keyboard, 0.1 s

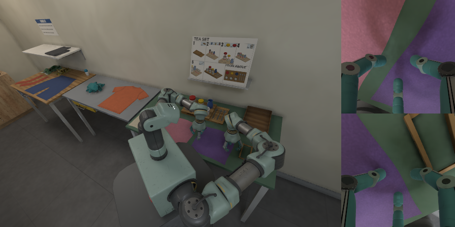R 289 866 596, 8 99 -6, -3 -5 -100, 46, tips 0 -31 146, 27 16 147, -27 16 147. L 88 866 724, -9 99 5, 88 5 47, 45, tips 0 31 147, 26 -15 146, -26 -15 146. Base. Camera 892, -8 66 75, 99 13 0

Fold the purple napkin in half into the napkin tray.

R> f2 L> f2
